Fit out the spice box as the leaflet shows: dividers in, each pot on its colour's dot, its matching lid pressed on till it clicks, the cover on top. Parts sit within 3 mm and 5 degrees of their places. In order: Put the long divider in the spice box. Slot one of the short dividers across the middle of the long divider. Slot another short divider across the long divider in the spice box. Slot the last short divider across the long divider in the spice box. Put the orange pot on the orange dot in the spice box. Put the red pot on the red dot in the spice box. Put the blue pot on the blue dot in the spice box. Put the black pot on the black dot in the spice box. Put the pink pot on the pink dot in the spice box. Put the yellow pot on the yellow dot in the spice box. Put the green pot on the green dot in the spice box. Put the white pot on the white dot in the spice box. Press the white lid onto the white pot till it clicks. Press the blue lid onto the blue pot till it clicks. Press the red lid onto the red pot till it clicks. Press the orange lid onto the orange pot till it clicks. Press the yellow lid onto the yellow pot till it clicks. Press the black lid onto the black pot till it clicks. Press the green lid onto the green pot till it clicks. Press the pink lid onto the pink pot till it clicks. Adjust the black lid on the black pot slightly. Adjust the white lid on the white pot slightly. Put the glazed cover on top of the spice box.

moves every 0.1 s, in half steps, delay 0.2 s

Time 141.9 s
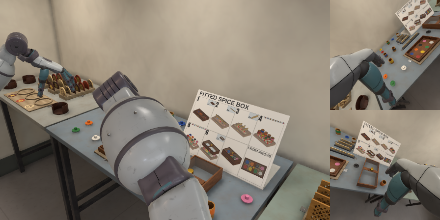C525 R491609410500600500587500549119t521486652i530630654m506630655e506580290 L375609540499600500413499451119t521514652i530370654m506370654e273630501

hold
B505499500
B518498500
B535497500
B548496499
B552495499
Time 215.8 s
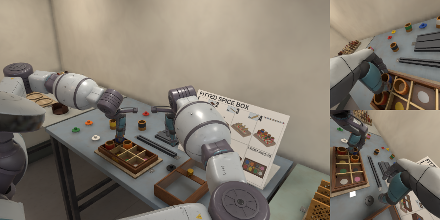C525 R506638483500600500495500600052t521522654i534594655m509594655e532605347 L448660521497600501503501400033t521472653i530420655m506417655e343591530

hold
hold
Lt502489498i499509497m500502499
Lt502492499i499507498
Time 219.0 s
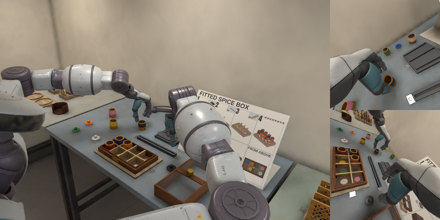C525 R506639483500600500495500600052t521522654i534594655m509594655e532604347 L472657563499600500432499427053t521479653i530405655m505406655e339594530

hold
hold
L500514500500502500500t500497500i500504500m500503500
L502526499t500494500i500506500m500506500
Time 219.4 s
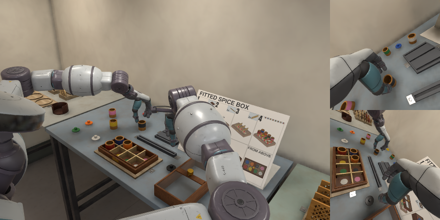C525 R506638483500600501495499600052t521522654i534594655m509594655e532605347 L472657563499600500432499427053t521479653i530405655m505406655e339594530

L500532500i500506500
L500524500t500495500i500506500m500506500
L500514500t500496500i500506500m500506500
Lt500496500i500506500m500506500
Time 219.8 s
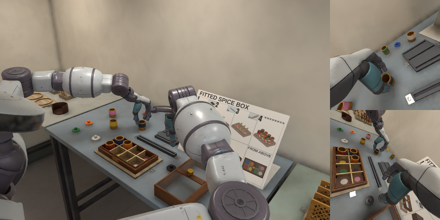C525 R506638483500600500495500600052t521522654i534594655m509594655e532605347 L472662563499600500431499427042t521474653i529411655m505411655e339595530

Lt500499500i500507500m500506500
Lt500497499i500503499m500501499
Lt501493499i500503499m500501499
Lt501488497i500504498
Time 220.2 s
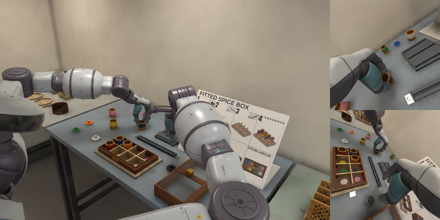C525 R506638483500600501495499600052t521522654i534594655m509594655e532604347 L472663563499600500431499427035t521473654i530417655m505417655e339595530

Lt501489498m501502499
Li500506499m501504499
L500496500t500494499i500506499
L500482500m500504499
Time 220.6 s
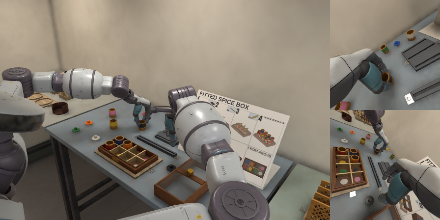C525 R506638483500600500495499600052t521522654i534594655m509594655e532604347 L472663563499600500431499427034t522470653i530416655m506415655e339595530

L499464496t500493499
L499440478500508500500i500505499
L498428457500520500500
L497432430500530500500
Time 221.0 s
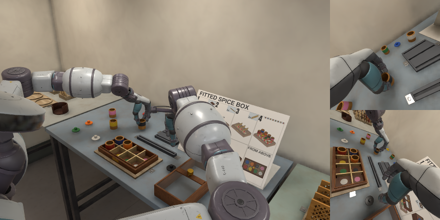C525 R506639483500600500495500600052t521522654i534594655m509594655e532605347 L472658562499600500431499428034t522471653i530417655m506416655e338594530

L494450409500536500500t500491499
L495470396501540502500i499506499e472514496
L494484392500542500500t500489498m500504499
L493496390498542501500
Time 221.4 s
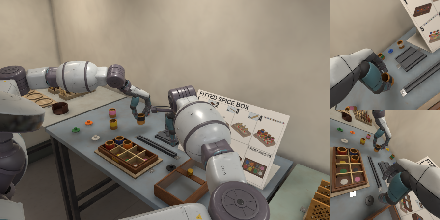C525 R506638483500600501495499600052t521522654i534594655m509594655e532604347 L471646547500600501417500444034t521471653i530417655m506416655e333594528

L493500388498542501500i500507498
L493502388498542501500
L493504388497542500500
L494506395497538500500
